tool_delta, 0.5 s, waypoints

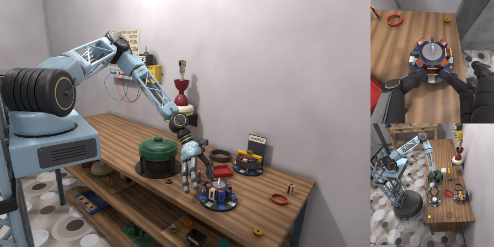R 106 509 866, 46 77 -44, -68 -1 -74, 27, tips 0 -25 175, 30 100 174, 0 25 177, -30 100 174. Base. Camera 583, 1 29 96, 100 -3 0

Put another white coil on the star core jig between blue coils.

R487499491502500498473t500514495i500516491m500476492r500515491 B500500500
